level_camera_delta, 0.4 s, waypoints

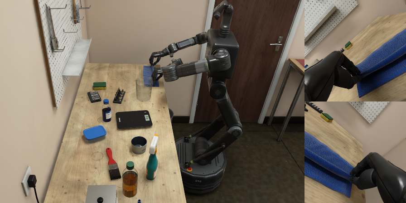R 57 1042 2105, -37 93 -2, -93 -37 -9, 0, tips 14 37 125, 21 50 126, 3 50 126, -12 47 122, -27 49 110. L 76 1041 1843, -36 93 -2, 93 36 2, 0, tips 15 -35 125, 21 -51 126, 4 -49 126, -12 -47 122, -28 -49 109. Base. Camera 1242, 3 56 83, 100 -5 0

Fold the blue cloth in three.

R508525500499499509500t505530487i498482492m501491496r500500500l500500500 L508524501500500510500t503470487i498519492m500508496r500500500l500499500 B500500500
